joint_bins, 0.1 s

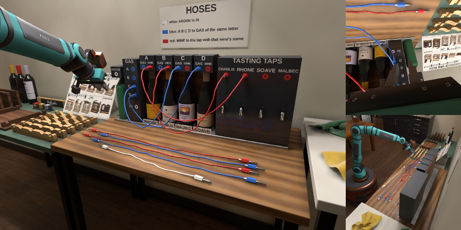R joints -23 6 99 -21 27 26, 831 285 241, 76 14 -64, -19 98 -1, 25. Camera 99 -403 427, 86 41 -32, 42 -91 -3

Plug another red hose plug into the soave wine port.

129 127 131 158 126 91 57
